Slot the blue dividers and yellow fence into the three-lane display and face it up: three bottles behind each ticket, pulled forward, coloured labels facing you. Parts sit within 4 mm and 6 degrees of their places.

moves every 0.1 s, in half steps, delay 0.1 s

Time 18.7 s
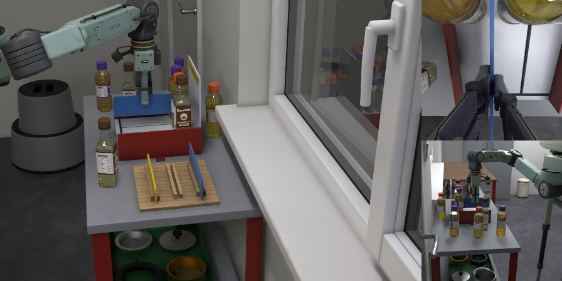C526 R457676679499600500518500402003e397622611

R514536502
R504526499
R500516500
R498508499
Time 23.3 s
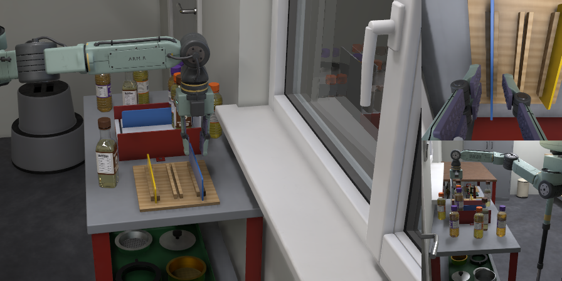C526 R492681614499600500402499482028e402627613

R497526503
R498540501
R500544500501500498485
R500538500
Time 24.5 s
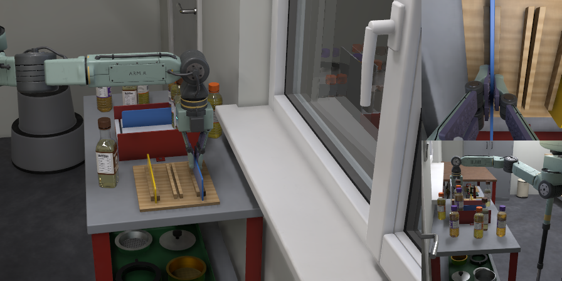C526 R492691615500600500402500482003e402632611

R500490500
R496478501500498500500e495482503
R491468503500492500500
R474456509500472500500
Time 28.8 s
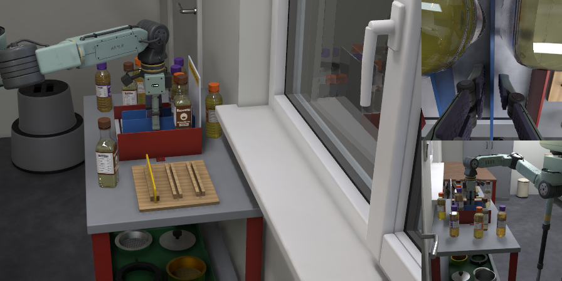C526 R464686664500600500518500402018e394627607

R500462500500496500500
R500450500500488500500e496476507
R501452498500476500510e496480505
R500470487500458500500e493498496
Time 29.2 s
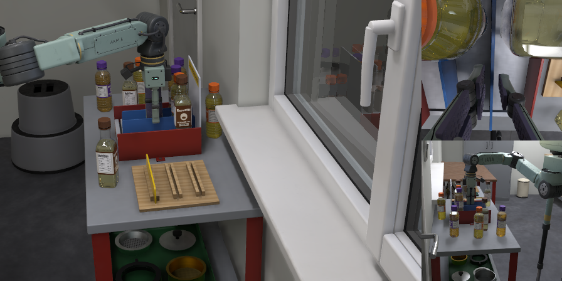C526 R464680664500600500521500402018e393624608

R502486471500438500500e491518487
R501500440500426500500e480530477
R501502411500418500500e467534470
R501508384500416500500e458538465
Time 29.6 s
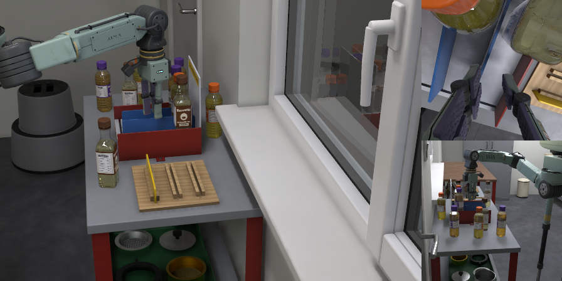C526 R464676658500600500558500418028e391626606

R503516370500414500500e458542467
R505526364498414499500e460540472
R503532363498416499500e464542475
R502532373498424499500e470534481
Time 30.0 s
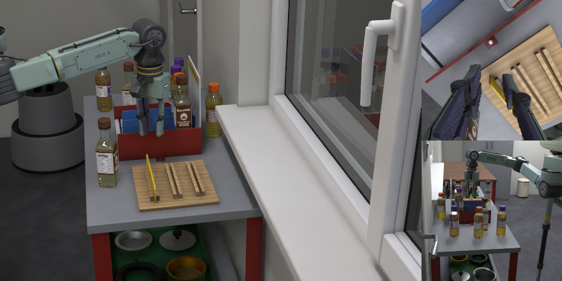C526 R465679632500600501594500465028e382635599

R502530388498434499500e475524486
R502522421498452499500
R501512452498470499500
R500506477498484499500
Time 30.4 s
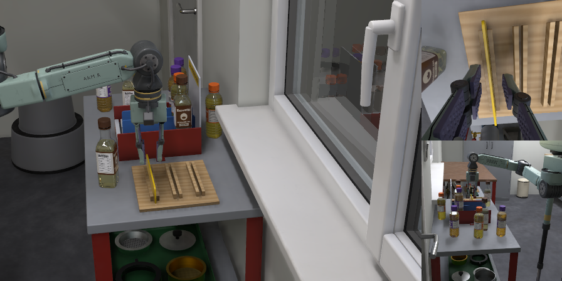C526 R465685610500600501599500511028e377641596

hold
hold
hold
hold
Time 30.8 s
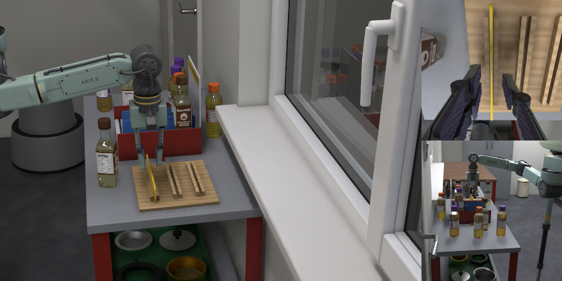C526 R465686607500600500598500518028e377641596

R499512502
R499526502
R499540502
R500544500500500500485
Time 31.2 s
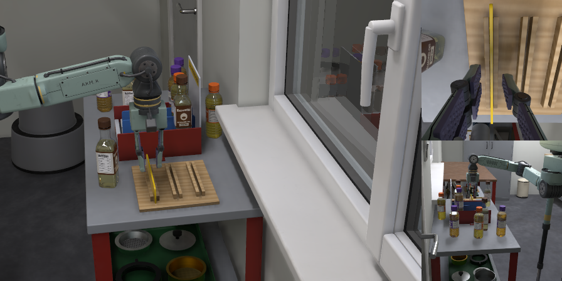C526 R465688607500600500598500518028e377643595

R500538500
R500524500500500500473
R500510500
R500504500
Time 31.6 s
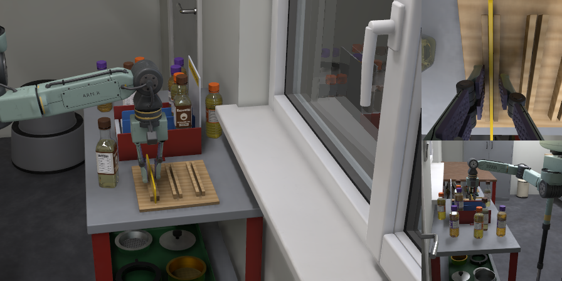C526 R465695607500600500598500518015e376647595

hold
hold
hold
R500498500
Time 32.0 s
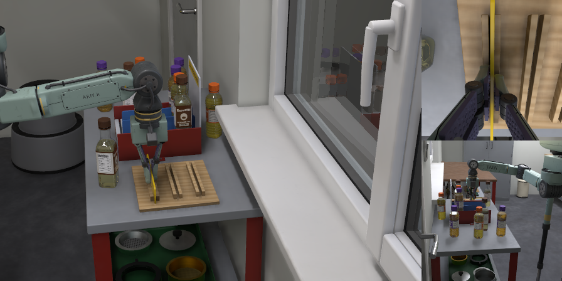C526 R465696607500600500598500518003e376647595

R500490500
R500478500e498480501
R499458504
R496440507
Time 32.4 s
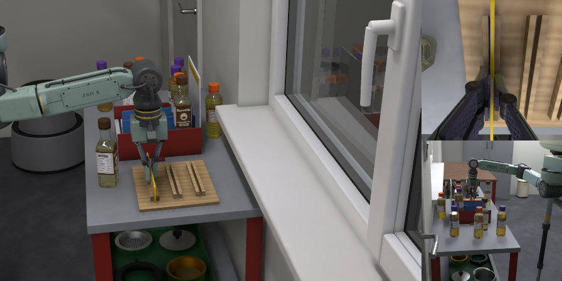C526 R465694607500600500598500518003e376646595

R488426526e498458506
R480422548e487432509
R463430583e479430508
R452446607e481448507
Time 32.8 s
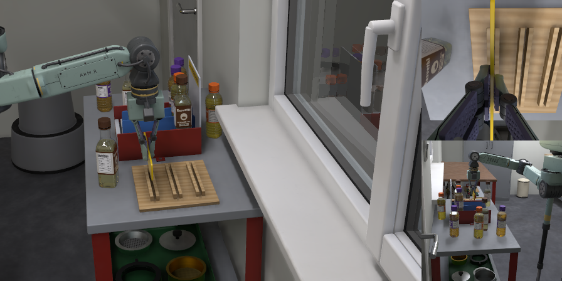C526 R463680612500600500598500518003e375636596

R448470620e489474503
R447486624e497484503
R445496623e503486505
R444500625e510482509
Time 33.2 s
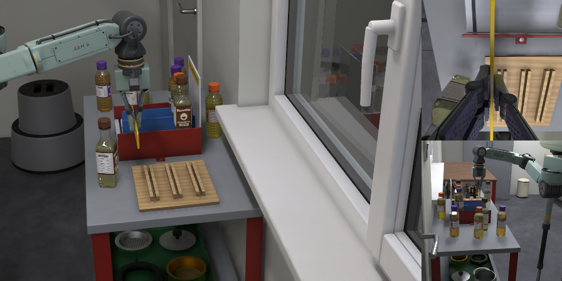C526 R452672636501600499598500518003e372628597

R445500622e519478514
R454502607
R465510584e527506506
R477516551e524516503
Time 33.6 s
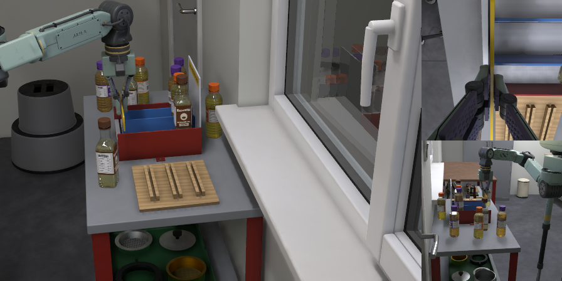C526 R441672660500600499598500518003e376624599

R491512524
R497506510
hold
hold
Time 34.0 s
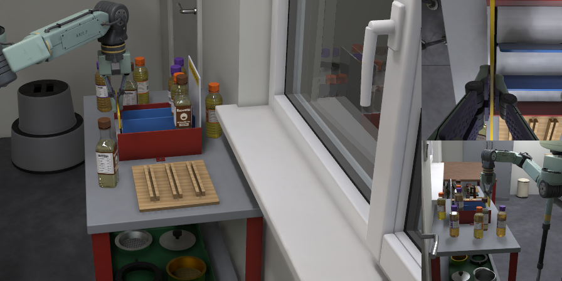C526 R438675667500600500598500518003e379626600

R501512502494500498500
R501524504488500499500
R499522510488500499500
R499512510496500499500
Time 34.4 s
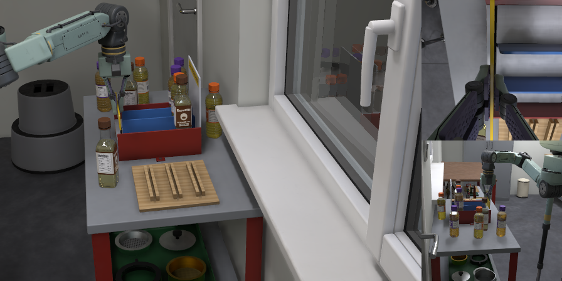C526 R438677667501600496598500518003e380625601

R500514506504500499500
R502526499508500500500
R506538495508500502500e495524490
R506544495508500502500
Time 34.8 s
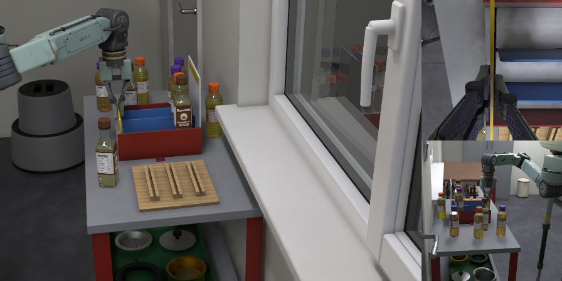C526 R439681668501600497598500518003e381628600

R505536497
R502526499
R500520500
R498518501
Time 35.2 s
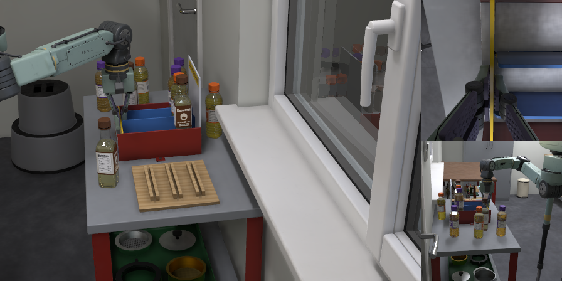C526 R440688668500600500598500518003e381632599

R498510499
R498504499
hold
hold
R500502500500500500512
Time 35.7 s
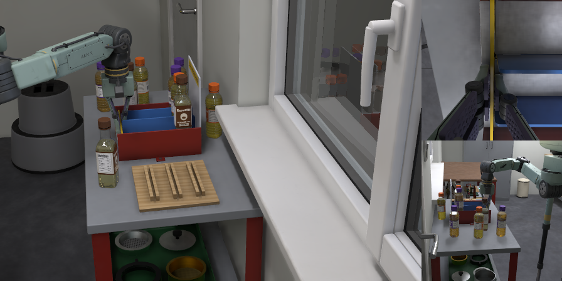C526 R440691668500600500598500518003e381633599

hold
hold
hold
hold
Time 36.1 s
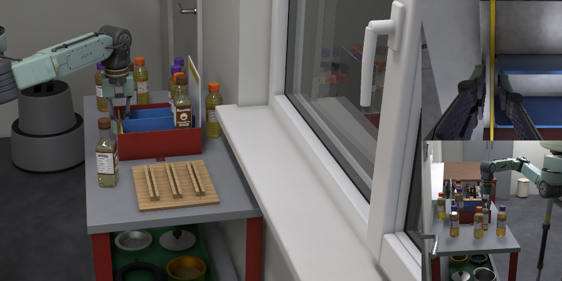C526 R439691668500600500598500518018e381634599

hold
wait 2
R500482500
R500458500
R499426504e495460509
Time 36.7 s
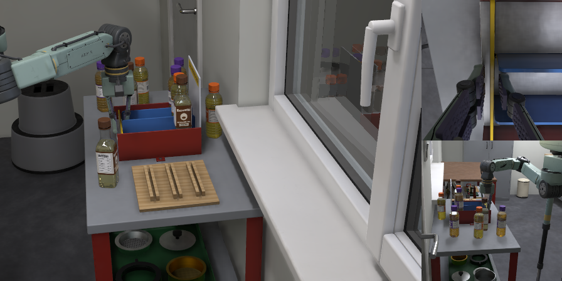C526 R440689668500600500598500518018e381633599

R497402512500500500532e499448516
R489390530e509440526
R482394555e521440533
R472416588e546452543
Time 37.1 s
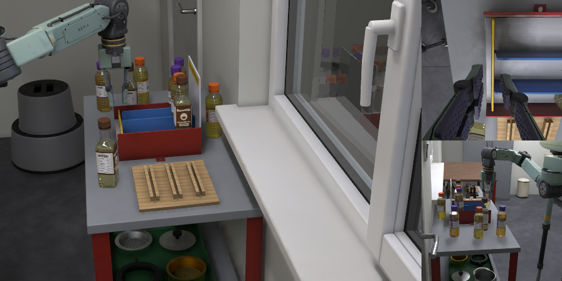C526 R438669672501600500598499518027e381624602

R464444615499500502500e572470553
R457472631e596494562
R457492633e596492572
R456500635e592488583
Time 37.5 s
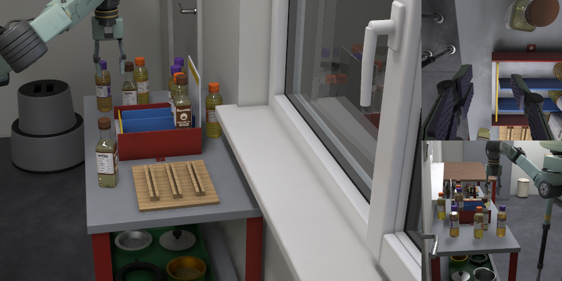C526 R430658695500600500598500518050e394617612

R457502633e589490593
R458502627e581490599
R466502609e572504594
R474500582e553506574
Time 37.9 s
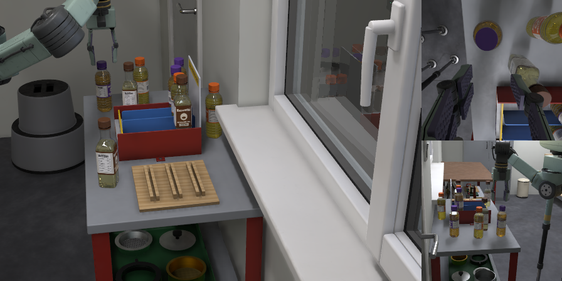C526 R422658722500600499598500518050e412614631

R483500549
R493500525
hold
hold
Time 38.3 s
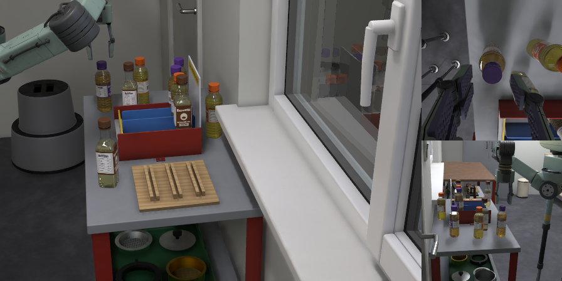C526 R419658731500600499598500518050e419614642

hold
R500510500
R500520500
R500530500
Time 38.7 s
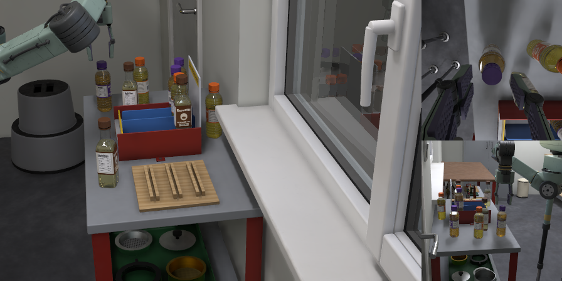C526 R419660731500600500598500518050e420614642

R500534500500500500489
R500530500
R500518500500500500469
R500510500
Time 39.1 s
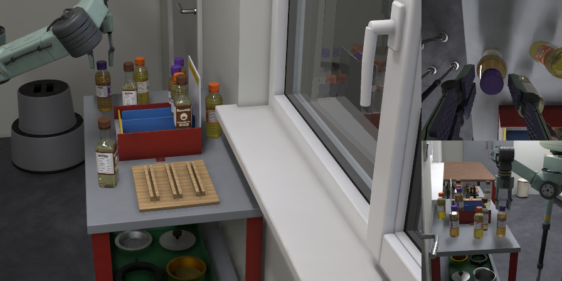C526 R419666731500600500598500518040e421617642

hold
hold
hold
hold
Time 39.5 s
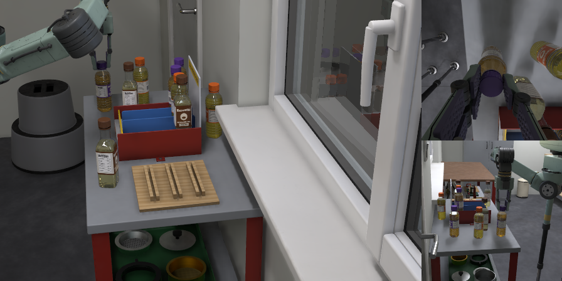C526 R419666731500600500598500518028e421618642

R500498500
R500492500
R501478498500502500500e490484497
R501456488500514500500
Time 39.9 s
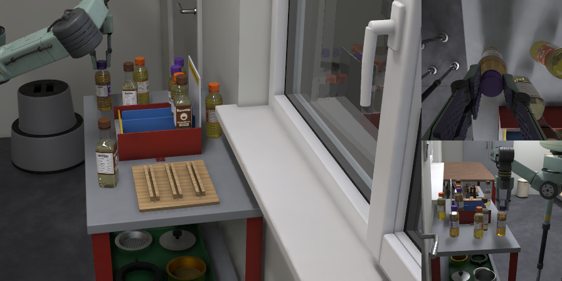C526 R419666731500600500598500518028e421618642

R506436473500530500500
R511424449500556500500e470486462
R518420424500582500500e452482444
R526426405500600500500e425468428
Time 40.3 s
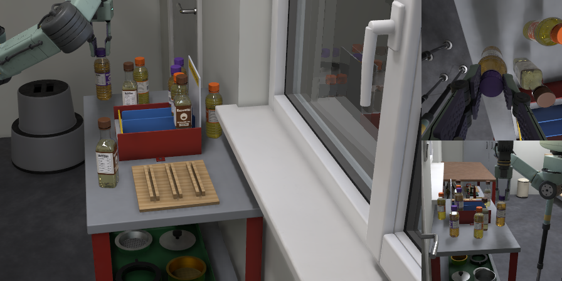C526 R420652724500600500599500489028e416613637

R531436394498608499500e427480429
R537458390498610499500e446512434
R542478392499608502500e455528439
R548492395499606502500e454522445
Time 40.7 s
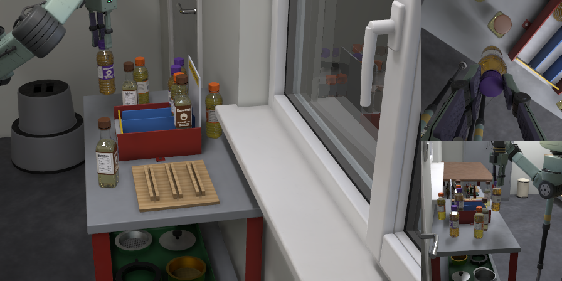C526 R427641702500600501564500423028e403611623

R548498395498608501500e452518450
R550500394498610499500e454516457
R552502394498608499500e454512464
R551500398498606499500e458506471
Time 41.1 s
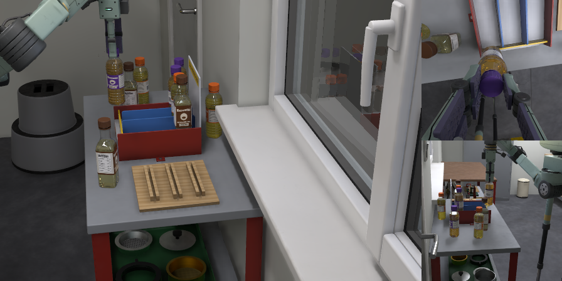C526 R437641681500600501493501400028e393616612

R551500396498610499500e461500478
R546500407498604499500e469498485
R541500418498596499500e481504488
R532500441498574499500e487500494
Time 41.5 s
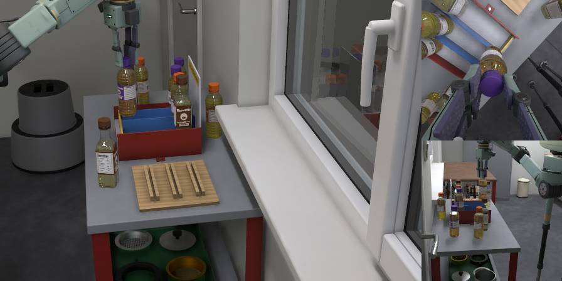C526 R447641660499600500426500433028e385616607

R521500464501546498500e490496497
R509498484501522498500
R504498495500508500500
hold
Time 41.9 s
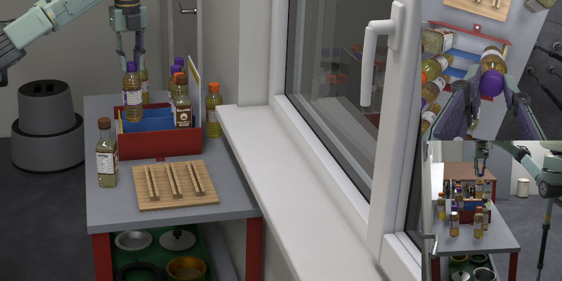C526 R451641653500600501410500457028e383616606

hold
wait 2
R498498501
hold
hold
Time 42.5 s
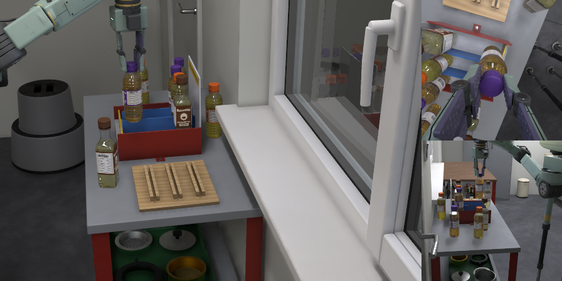C526 R451641654500600500409500457028e383616606

hold
R498512499
R498526499
R496546499500502500500
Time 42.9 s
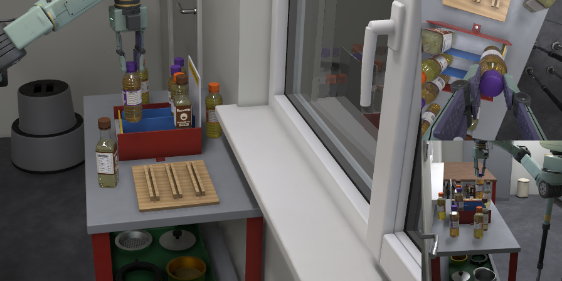C526 R451642654500600500410500457028e383617606

R496556499
R494554498e491522487
R494542498
R496526501500502500500
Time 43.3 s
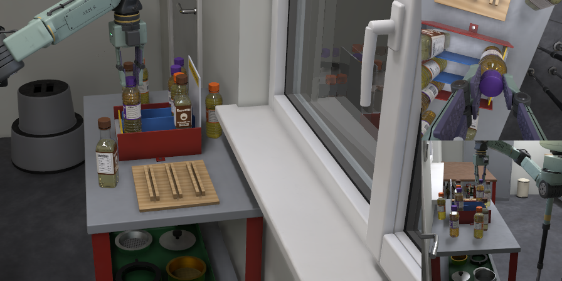C526 R450652653500600500409500458028e382622603

R498516501
hold
R500502500500500500511
R500502500
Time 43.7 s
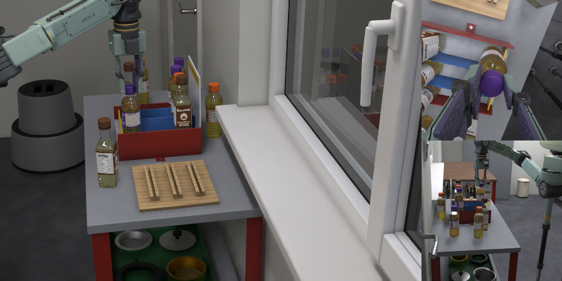C526 R449656654500600500409500459028e381624602

hold
hold
hold
hold
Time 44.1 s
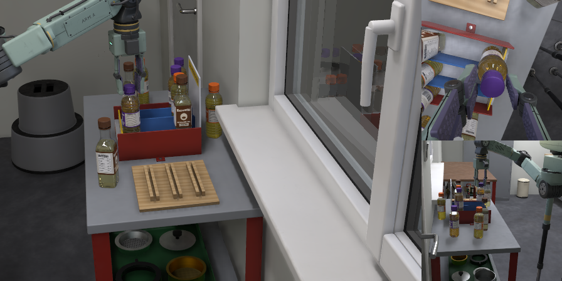C526 R449657654500600500409500459039e381624602

R500482500
R501464498500498500500
R497458495
R494468484500496500511
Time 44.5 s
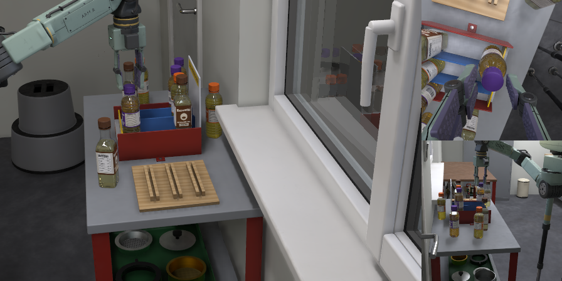C526 R449652653500600500409500458039e381622602

R488482457e467488492
R480496427500496500500e438484484
R469506393500496500500e420498474
R465512371500494500500e410504473
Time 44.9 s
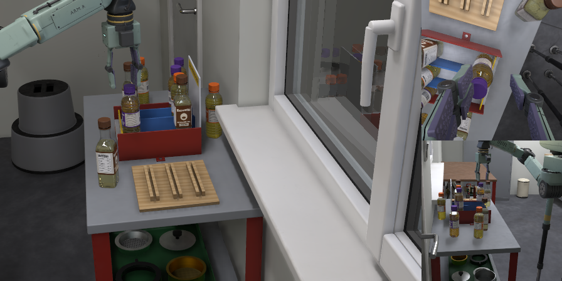C526 R446649643500600500410500456050e375620601

R464518368e413506478
R466522382498496499500e430514483
R474520411e451518488
R483512443
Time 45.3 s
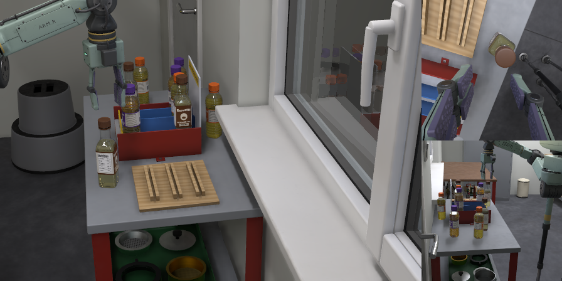C526 R439653617500600500412500453050e358622596

R493506475
R498502493
hold
hold
R500512500e493492502
